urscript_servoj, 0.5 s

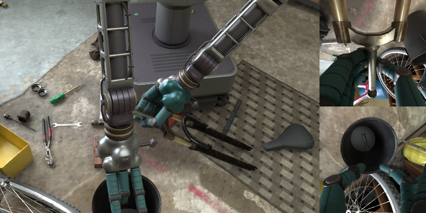R joints 20 92 -8 51 -36 15 5, 840 -378 348, 28 -7 -96, 95 13 27, 46, tips 0 -39 231, 37 164 207, 0 35 234, -37 159 211. L joints 14 108 18 74 131 -2 21, 540 -229 304, 2 -58 -81, 99 -11 11, 0, tips 0 13 231, 37 -2 233, 0 -10 234, -37 -6 233. Torso joints 16. Camera 1372 -420 1402, -62 18 -76, 20 98 7
servoj([0.3421, 1.6132, -0.1429, 0.8943, -0.6201, 0.2685, 0.0883]) # right
rq_move(197) # right
set_thumb([0.000, -0.039, 0.231]) # right
set_index([0.037, 0.164, 0.207]) # right
set_middle([0.000, 0.035, 0.234]) # right
set_ring([-0.037, 0.159, 0.211]) # right
servoj([0.2496, 1.8821, 0.3067, 1.2887, 2.2829, -0.0323, 0.3734]) # left
rq_move(255) # left
set_thumb([0.000, 0.013, 0.231]) # left
set_index([0.037, -0.002, 0.233]) # left
set_middle([0.000, -0.010, 0.234]) # left
set_ring([-0.037, -0.006, 0.233]) # left
set_torso([0.016])

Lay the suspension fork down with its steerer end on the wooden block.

servoj([0.3134, 1.5620, -0.1828, 0.9942, -0.6180, 0.2196, 0.1268]) # right
rq_move(196) # right
set_middle([0.000, 0.036, 0.234]) # right
set_ring([-0.037, 0.166, 0.205]) # right
servoj([0.2429, 1.8717, 0.2997, 1.2999, 2.2877, -0.0268, 0.3795]) # left
set_thumb([0.000, -0.003, 0.224]) # left
set_index([0.037, 0.006, 0.229]) # left
set_middle([0.000, 0.001, 0.230]) # left
set_ring([-0.037, 0.001, 0.230]) # left
